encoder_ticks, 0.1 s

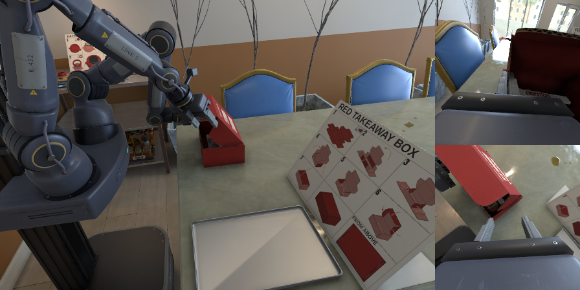R joints -38 25 -19 118 -5 13 -36, 466 -35 201, 45 32 -83, 80 -57 21, 61. L joints -21 69 -34 133 8 -97 17, 501 220 119, 99 6 -11, 7 -100 6, 2. Torso joints 495. Base. Camera 421 -770 571, 9 85 -52, 99 -14 -5
1617,2330,1832,3395,1995,2191,1635,61,1812,2831,1662,3561,2141,940,2240,2,495,0,0,2048

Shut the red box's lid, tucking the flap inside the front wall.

1673,2369,1914,3207,1985,2506,1534,61,1812,2831,1661,3561,2137,942,2240,0,495,0,0,2048
